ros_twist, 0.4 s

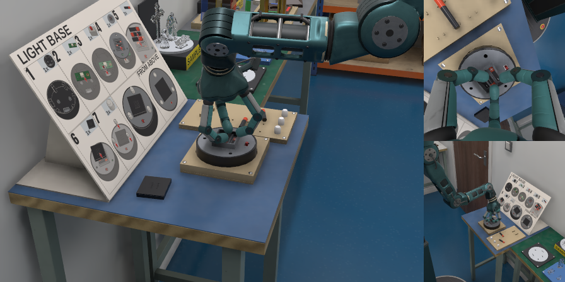R 437 -120 874, -17 5 -98, -21 97 9, 22, tips 0 -20 138, 16 9 136, -17 10 139. Base. Camera 485 824 1424, -1 -86 -51, -100 1 0

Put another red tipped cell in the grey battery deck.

twist: {linear: {x: -0.001, y: 0.000, z: 0.031}, angular: {x: 0.00, y: 0.00, z: 0.00}}
gripper: {position: 0.021}
thumb: {thumb_x: 0.000, thumb_y: 0.005, thumb_z: -0.004}
index: {index_x: 0.000, index_y: 0.000, index_z: 0.000}
middle: {middle_x: 0.005, middle_y: -0.004, middle_z: -0.007}
cmd_vel: {linear: {x: 0.000, y: 0.000}, angular: {z: 0.000}}
